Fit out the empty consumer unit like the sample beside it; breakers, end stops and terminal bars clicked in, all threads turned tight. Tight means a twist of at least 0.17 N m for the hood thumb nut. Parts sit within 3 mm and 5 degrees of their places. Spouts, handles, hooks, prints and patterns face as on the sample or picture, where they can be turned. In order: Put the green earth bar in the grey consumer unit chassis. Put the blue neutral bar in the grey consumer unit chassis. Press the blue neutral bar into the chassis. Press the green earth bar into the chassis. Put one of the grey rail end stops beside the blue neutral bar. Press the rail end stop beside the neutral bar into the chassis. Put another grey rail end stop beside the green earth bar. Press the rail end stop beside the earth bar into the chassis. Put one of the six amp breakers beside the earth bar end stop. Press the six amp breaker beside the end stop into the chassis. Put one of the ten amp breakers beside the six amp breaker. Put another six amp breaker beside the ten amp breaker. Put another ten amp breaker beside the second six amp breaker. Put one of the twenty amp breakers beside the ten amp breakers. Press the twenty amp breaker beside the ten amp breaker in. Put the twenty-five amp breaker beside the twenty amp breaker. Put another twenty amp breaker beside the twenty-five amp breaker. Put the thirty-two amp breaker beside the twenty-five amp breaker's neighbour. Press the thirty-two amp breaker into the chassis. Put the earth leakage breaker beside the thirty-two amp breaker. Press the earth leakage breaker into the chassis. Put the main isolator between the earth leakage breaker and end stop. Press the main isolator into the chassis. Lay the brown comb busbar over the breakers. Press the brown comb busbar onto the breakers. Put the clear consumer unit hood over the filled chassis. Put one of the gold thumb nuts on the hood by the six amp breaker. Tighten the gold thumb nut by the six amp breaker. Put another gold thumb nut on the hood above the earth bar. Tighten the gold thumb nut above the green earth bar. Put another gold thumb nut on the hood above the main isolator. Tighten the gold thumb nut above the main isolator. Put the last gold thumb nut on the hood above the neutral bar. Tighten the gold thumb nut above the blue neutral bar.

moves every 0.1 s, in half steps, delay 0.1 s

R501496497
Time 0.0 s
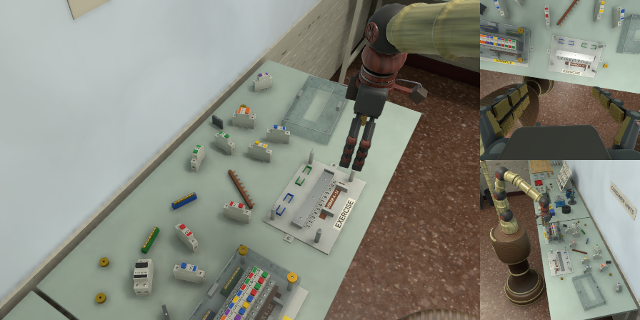C548 R566655404500600499535501594132e595546313

B500498500
B499493500
B499485500
R505498501 B498478500
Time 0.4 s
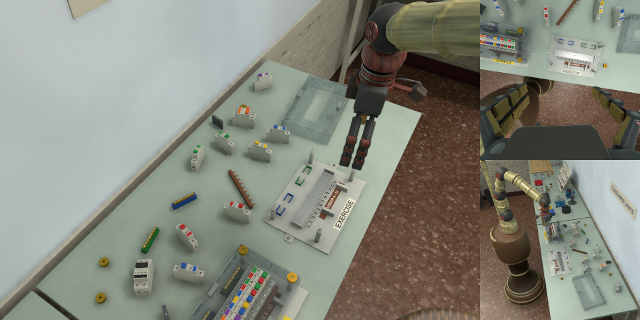C548 R566655405500600499535501594132e595546314

B497471500
B497465500
B497459500
B496454501
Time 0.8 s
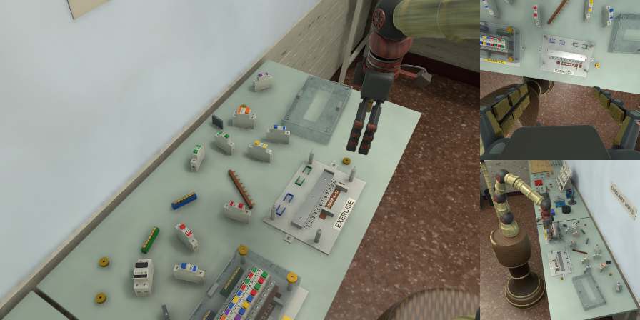C548 R572655418500600499535501594132e601546325

B495450501
B495447500
B495445500
B495444500
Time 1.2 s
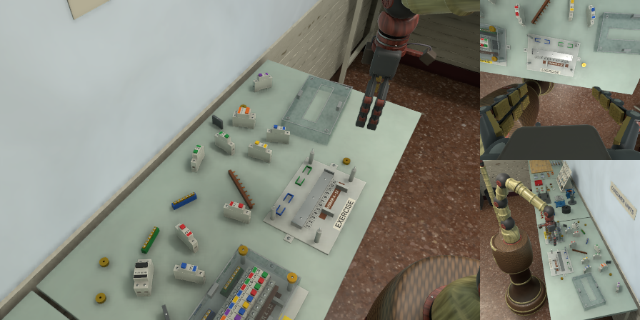C548 R582655438500600499535501594132e610546344

B496445500
B496446500
B495447501
B495450501
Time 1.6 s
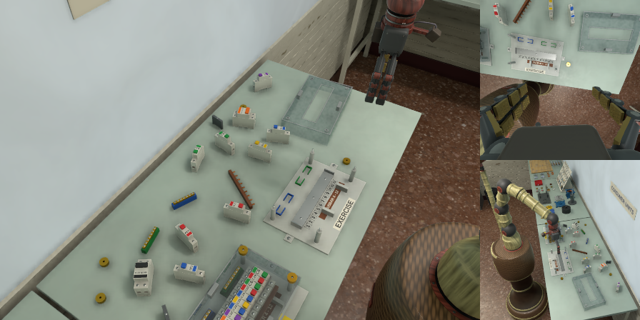C548 R592655459500600499535501594132e620546366

B496455500
B497460500
B497465500
B497471500
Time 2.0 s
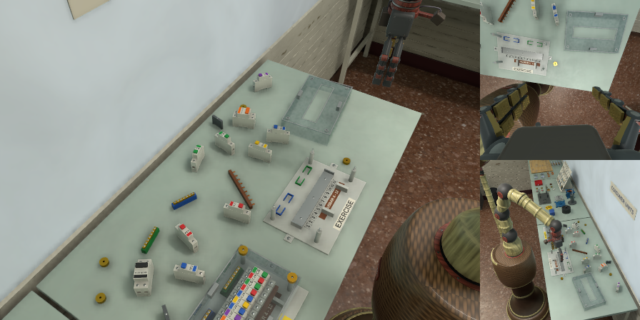C548 R600655476500600499535501594132e628546383

B498478500
B499486500
B499493500
hold
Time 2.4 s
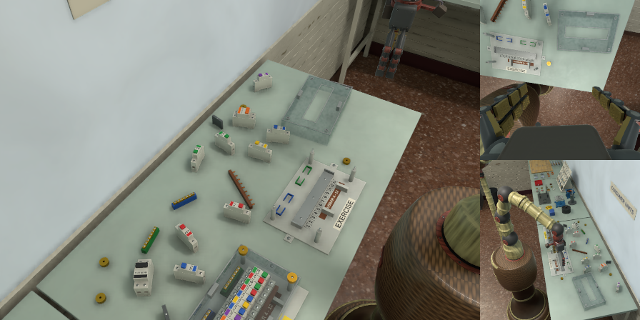C548 R603655484500600499535501594132e632545392

hold
hold
hold
R503498501
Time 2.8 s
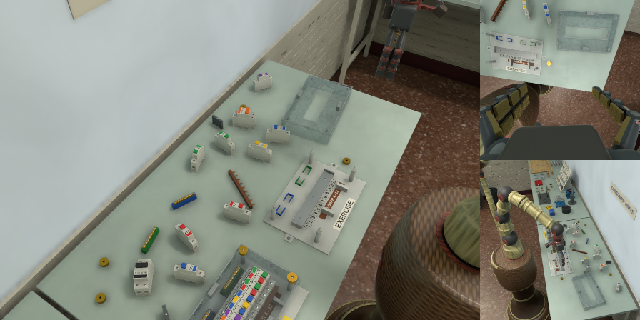C548 R603655484500600499535501594132e633546393

R502502499
R501514495e498518501
R501532495e498536501
R501546495e498546504
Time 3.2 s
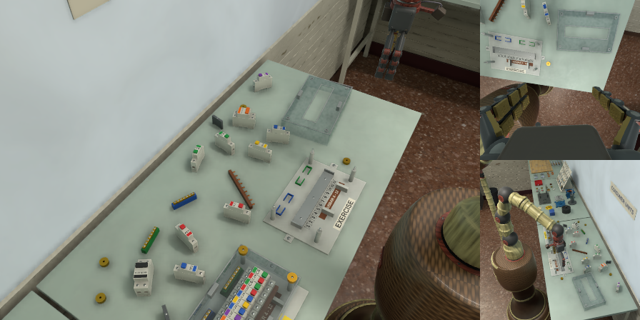C548 R603658484500600499535501594132e633547393

R501546497e499544505
R501542497e499542505
R502538496e499542503
R502536496e498542501
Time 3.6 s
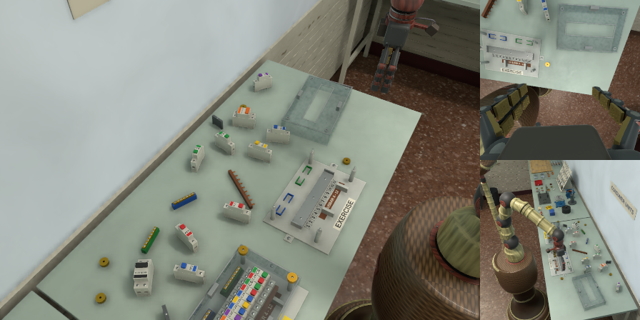C548 R603669484500600499535501594132e632556394

R502536496e499542503
R501534497e499540503
R501524497e500538500
Re499522498
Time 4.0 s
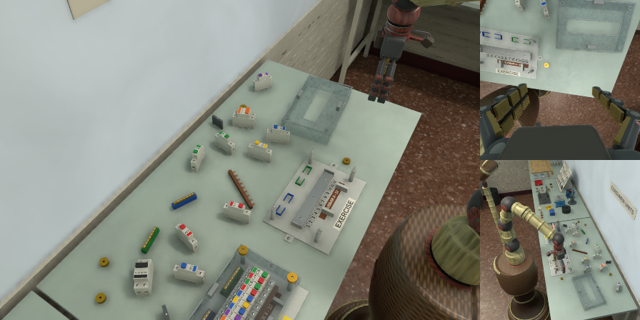C548 R603677484500600499535501594132e633565393

hold
hold
hold
hold
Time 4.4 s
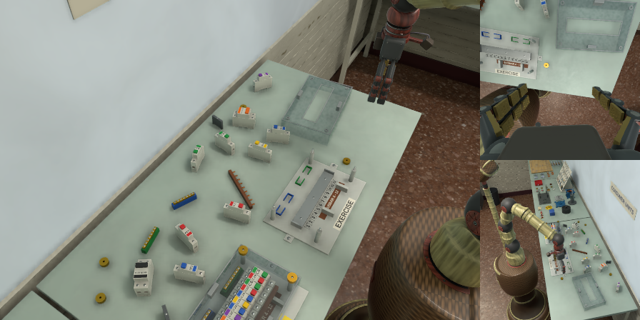C548 R603677484500600499535501594132e633568393

R481502488500506500460
R460506475500512500460
R438510462500516500460
R421514451500520500500
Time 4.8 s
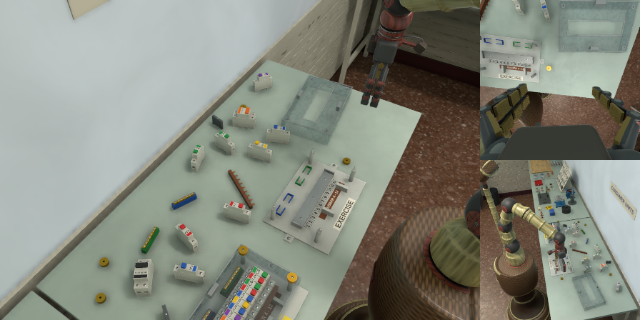C548 R598679481501600499540501592131e632568392

R401518442501526502460
R387520436499532503460
R380520433499532503460
R380522433499532503460
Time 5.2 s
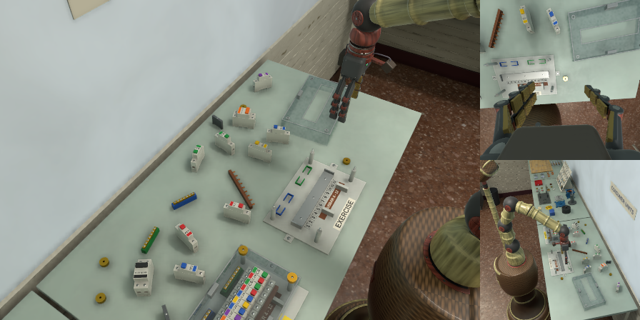C548 R575683469501600499558500581102e627568391

R380522433499532503460
R382520432499532503460
R382522432499532503460
R380522433500534504462
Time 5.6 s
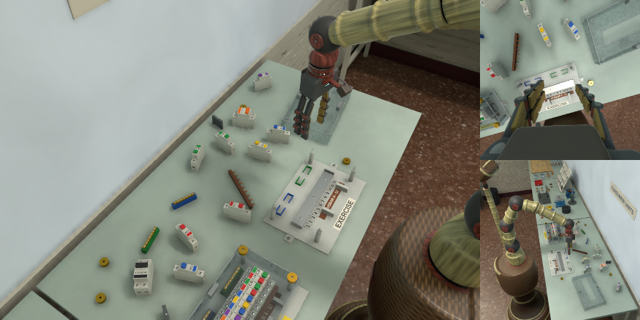C548 R549688455502600500576499565065e618570392

R380522433499534505500
R380520433498532504500
R381522435499532503500
R381522435499532503500
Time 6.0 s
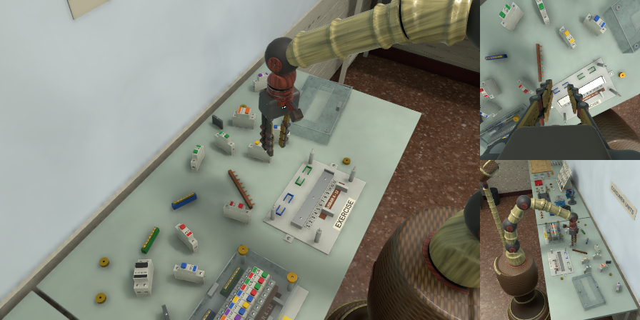C548 R523694441501600500590499544032e604574393

R380522433498534504500
R380522433498534504500
R381522435499532503500
R382522437500532504500
